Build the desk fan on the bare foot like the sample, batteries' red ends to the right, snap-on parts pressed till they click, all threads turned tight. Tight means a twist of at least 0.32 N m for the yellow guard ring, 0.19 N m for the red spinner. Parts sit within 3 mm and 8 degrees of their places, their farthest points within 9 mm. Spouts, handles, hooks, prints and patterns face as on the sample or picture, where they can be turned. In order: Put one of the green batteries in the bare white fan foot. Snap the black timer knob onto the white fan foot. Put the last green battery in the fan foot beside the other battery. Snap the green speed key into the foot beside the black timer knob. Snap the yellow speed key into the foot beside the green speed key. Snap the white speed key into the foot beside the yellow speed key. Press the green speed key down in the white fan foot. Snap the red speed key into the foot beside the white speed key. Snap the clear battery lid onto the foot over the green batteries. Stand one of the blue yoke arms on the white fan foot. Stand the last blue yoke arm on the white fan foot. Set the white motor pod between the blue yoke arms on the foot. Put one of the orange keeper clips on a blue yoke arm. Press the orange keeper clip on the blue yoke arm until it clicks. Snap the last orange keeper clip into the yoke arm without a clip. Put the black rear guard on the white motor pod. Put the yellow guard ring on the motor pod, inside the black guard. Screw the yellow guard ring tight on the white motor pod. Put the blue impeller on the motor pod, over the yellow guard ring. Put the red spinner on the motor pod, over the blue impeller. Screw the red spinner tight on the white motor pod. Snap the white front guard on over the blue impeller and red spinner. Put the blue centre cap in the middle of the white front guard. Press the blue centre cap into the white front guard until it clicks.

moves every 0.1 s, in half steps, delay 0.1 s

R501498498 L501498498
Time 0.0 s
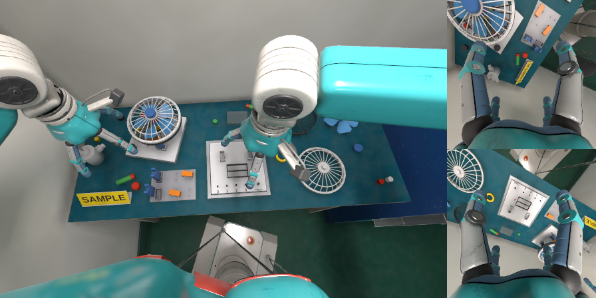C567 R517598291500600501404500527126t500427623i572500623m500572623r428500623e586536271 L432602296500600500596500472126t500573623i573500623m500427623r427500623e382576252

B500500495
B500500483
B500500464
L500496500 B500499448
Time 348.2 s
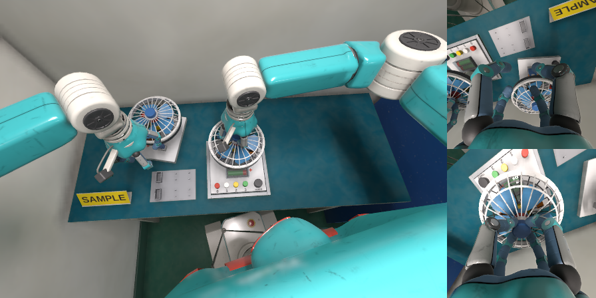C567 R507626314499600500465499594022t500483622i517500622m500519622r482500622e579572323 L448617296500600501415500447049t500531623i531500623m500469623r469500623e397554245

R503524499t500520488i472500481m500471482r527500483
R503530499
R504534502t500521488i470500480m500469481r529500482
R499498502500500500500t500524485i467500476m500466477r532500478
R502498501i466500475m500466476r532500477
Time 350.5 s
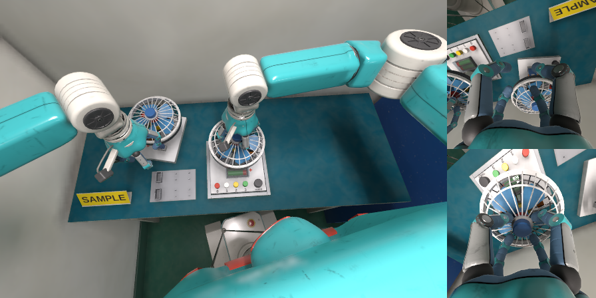C567 R507626314499600500465499594044t500472623i530500623m500529623r472500623e580572323 L448617296500600501415500447049t500531623i531500623m500469623r469500623e397554245

R498474499499500497500t500501500i498500500m500498500r501500500
R500482500t500509500i490500500m500490500r510500500
R500490500t500511500i488500500m500488500r511500500
Rt500512500i487500500m500487500r512500500
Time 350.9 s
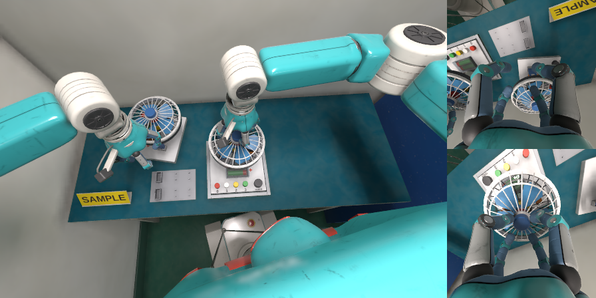C567 R507621314501600500465500594034t500477623i525500624m500524624r476500623e579570323 L448617296500600501415500447049t500531623i531500623m500469623r469500623e397554245

Rt500512500i487500500m500487500r512500500
Rt500506498i490500496m500491496r509500496
Rt500501500i497500499m500498499r502500499
Rt500504498i492500497m500493497r507500497
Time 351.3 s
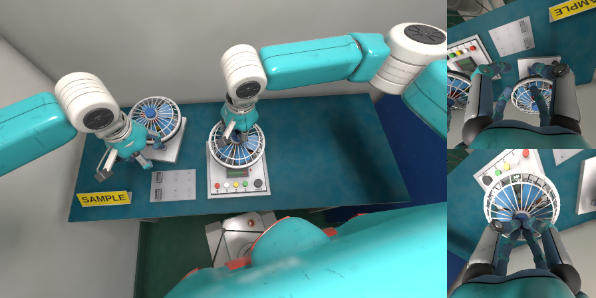C567 R507621314501600500465500594008t500489622i511500622m500511622r489500622e579569323 L448617296500600501415500447049t500531623i531500623m500469623r469500623e397554245

Rt500515492i479500487m500479487r520500488
Rt500499501i502500501m500502501r497500502
Rt500499501i499500500m500500501r499500501
Ri499500500m500499500
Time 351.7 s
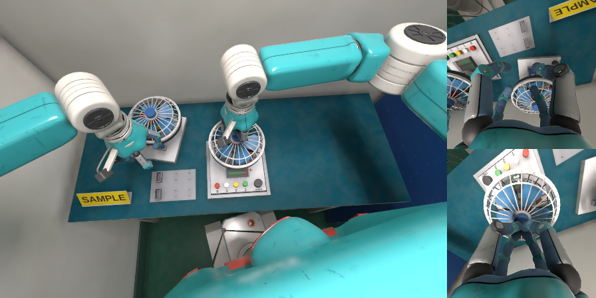C567 R507621314501600500465500594004t500491622i508500621m500509621r492500621e579569323 L448617296500600501415500447049t500531623i531500623m500469623r469500623e397554245

Rt500500501i502500501m500501501r499500501
Rt500508496i489500494m500489494r511500494
Rt500499500i501500501m500501501r499500501
Rt500505498i493500497m500493497r506500497
Rt500498501i502500501m500502501r497500502
Rt500502499i498500498m500497498r502500499
Rt500502499i497500499
Rt500505497i493500496m500492496r507500496
Rt500502499i497500499m500497499r503500499
Rr502500499
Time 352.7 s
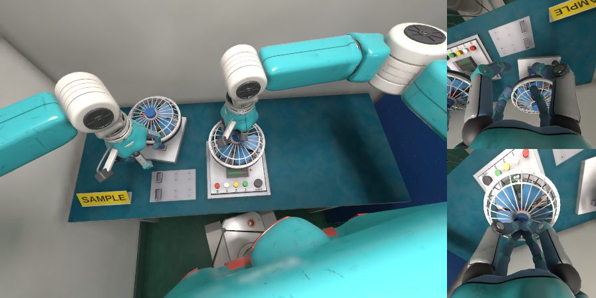C567 R507621314501600500465500594003t500492622i507500622m500508622r492500621e579569323 L448617296500600501415500447049t500531623i531500623m500469623r469500623e397554245

R501502498
R501506498r502500499
R501508498
R501506498
R501508498t500502499m500496498
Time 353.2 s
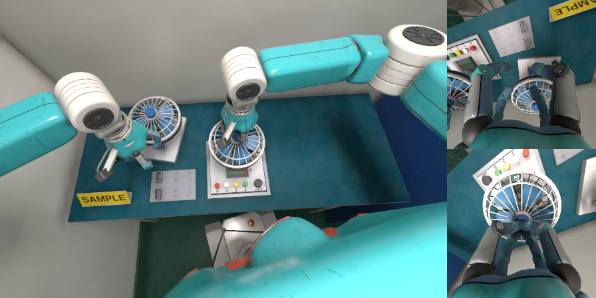C567 R507622314501600500465500594003t500492622i507500622m500508622r492500622e579570323 L448617296500600501415500447049t500531623i531500623m500469623r469500623e397554245

R503510499t500505497i492500495m500492495r507500496
R503514499t500508496i489500494m500489494r510500494
R503518499i489500493m500488493r511500494
R503522499t500509495i486500492m500486492r513500492
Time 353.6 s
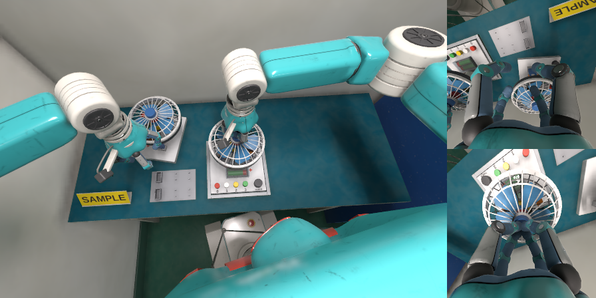C567 R507623314500600500465500594001t500493621i506500621m500507621r493500621e579570323 L448617296500600501415500447049t500531623i531500623m500469623r469500623e397554245

R503526499r513500492
R504528500i486500492m500486492
R504532500t500509495i486500491m500485491r514500491
Ri485500491
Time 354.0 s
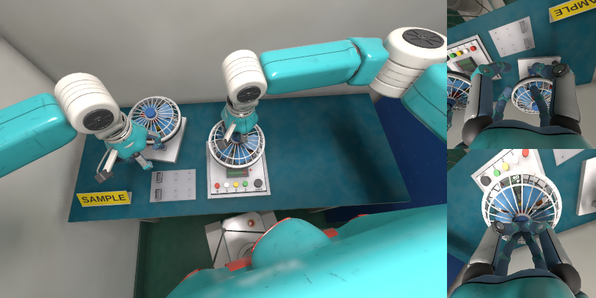C567 R507623314500600501465499594000t500494620i506500621m500506621r494500620e579571323 L448617296500600501415500447049t500531623i531500623m500469623r469500623e397554245

R499500502500500500500t500510495m500484491r515500491
R501498503i484500490m500484490r515500490
hold
Rt500510494
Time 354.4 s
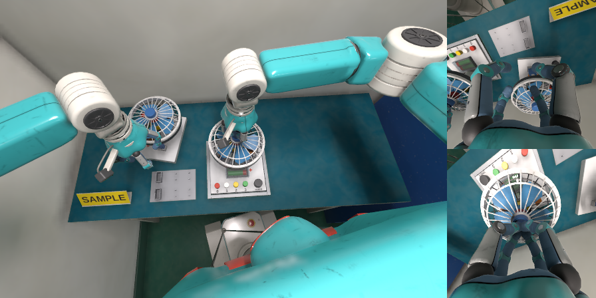C567 R507623315500600500465499594000t500494621i506500621m500506621r494500621e579571323 L448618296500600500415500447049t500531623i531500623m500469623r469500623e397554245

hold
hold
R509494500499500497500
R517484502t500508496i487500492m500487492r512500493
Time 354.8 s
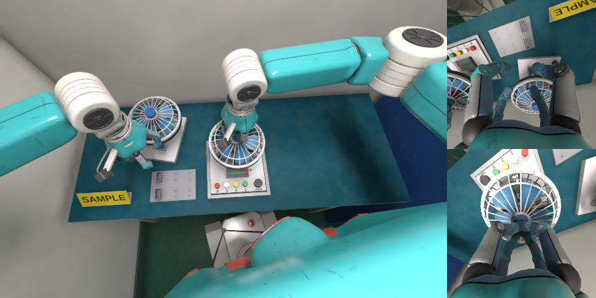C567 R507623315500600500465499594000t500494621i506500621m500506621r494500621e579571323 L448617296500600501415500447049t500531623i531500623m500469623r469500623e397554245

R536478509500502500500t500502499i496500498m500495498r504500498
R560476519500506500500t500494501i507500501m500506501r494500502
R587474528500512500500t500484501i517500502m500516502r484500502
R603470532500520500500t500479501i523500501m500523501r477500501
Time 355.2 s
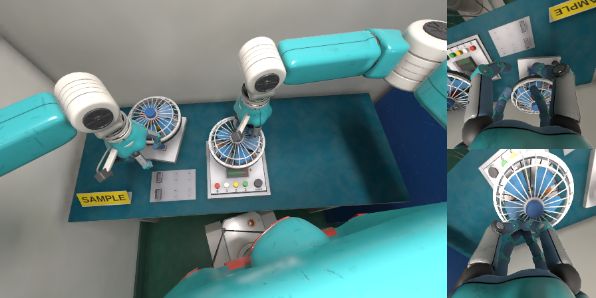C567 R515620317500600500467500594003t500491622i508500622m500508622r492500622e586569325 L448617296500600501415500447049t500531623i531500623m500469623r469500623e397554245

R611468534501526498500t500483501i519500501m500519501r481500501
R610470536499528497500
R610470536498528499500
R608470535500524500500
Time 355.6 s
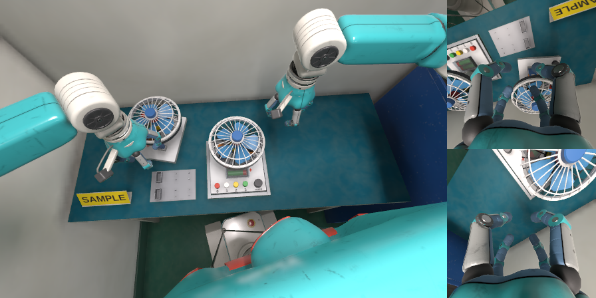C567 R540613325501600500486500599046t500470623i530500623m500530623r471500623e609566325 L448617296500600501415500447049t500531623i531500623m500469623r469500623e397554245

R596472531501516498500e588468477
R581476526501510498500
R556482517
R533488510
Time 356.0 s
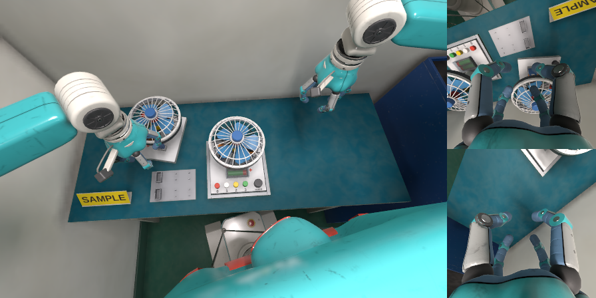C567 R560608332501600500498500600048t500470623i531500623m500531623r469500623e629560321 L448617296500600501415500447049t500531623i531500623m500469623r469500623e397554245

R516492504
hold
hold
hold
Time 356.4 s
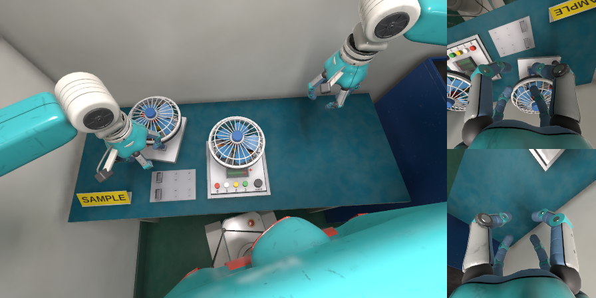C567 R563607333501600500497500600048t500470623i531500623m500531623r469500623e633559319 L448617296500600501415500447049t500531623i531500623m500469623r469500623e397554245

hold
hold
hold
hold
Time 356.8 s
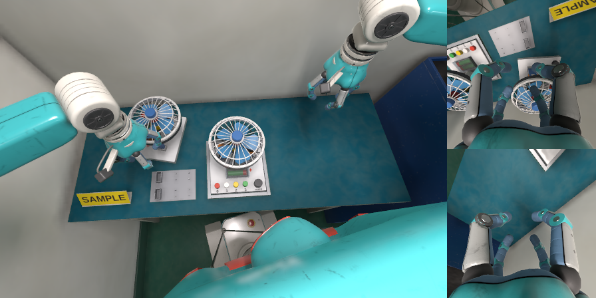C567 R563607333501600500497500600048t500470623i531500623m500531623r469500623e633559319 L448617296500600501415500447049t500531623i531500623m500469623r469500623e397554245

hold
hold
hold
hold
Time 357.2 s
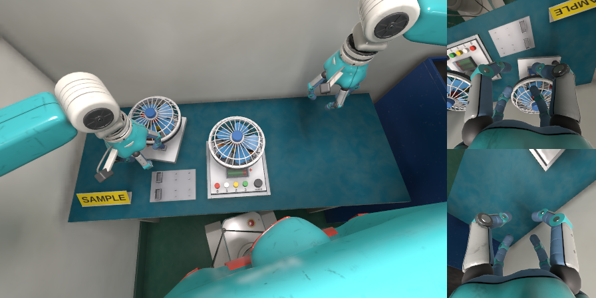C567 R563607333501600500497500600048t500470623i531500623m500531623r469500623e633559319 L448617296500600501415500447049t500531623i531500623m500469623r469500623e397554245

done
